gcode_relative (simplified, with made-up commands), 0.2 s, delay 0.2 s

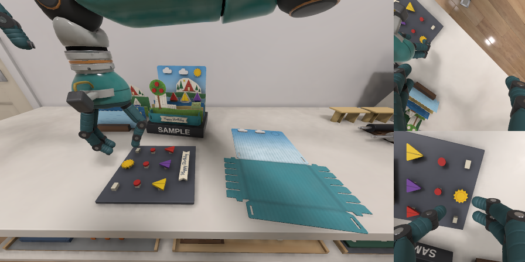R 471 77 79, 0 -1 -100, 1 100 -1, 36, tips 0 -27 146, 12 25 147, -12 26 147. L 436 221 272, 0 0 -100, -42 91 0, 126, tips 0 75 145, 12 -74 147, -12 -74 147. Base. Head -15 30. Camera 195 -23 249, 84 -22 -50, -26 -97 0

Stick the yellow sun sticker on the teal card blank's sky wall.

T1 G91 G1 X-0.6 Y0.8 Z-19.7 A0.1 B0.2 C0.0 S35.5
